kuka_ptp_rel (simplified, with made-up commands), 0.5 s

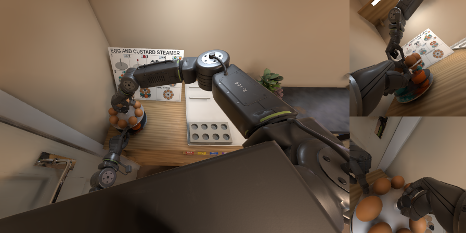R joints 83 4 -103 74 95 -39 -14, 497 150 136, 0 0 -100, 17 99 0, 22, tips 8 21 104, 22 55 105, 5 56 105, -9 36 47, -18 35 43. L joints -37 12 -2 126 47 -15 -30, 370 160 68, 57 -30 -77, -78 10 -62, 0, tips 28 -65 79, 24 -92 102, 4 -33 53, -8 -32 50, -19 -32 46. Torso joints 797. Base. Head -15 60. Camera 115 -16 630, 48 -13 -87, -26 -97 0

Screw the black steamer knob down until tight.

R: PTP_REL {A1 3.81, A2 -0.51, A3 -5.07, A4 6.06, A5 -18.95, A6 1.54, A7 35.09}
R: GRIP(6.5)
R: SET_thumb({thumb_x 0.8, thumb_y 0.2, thumb_z -1.0})
R: SET_index({index_x -0.2, index_y -0.9, index_z -0.5})
L: PTP_REL {A1 -0.15, A2 0.06, A3 -0.02, A4 0.11, A5 0.05, A6 0.12, A7 -0.04}
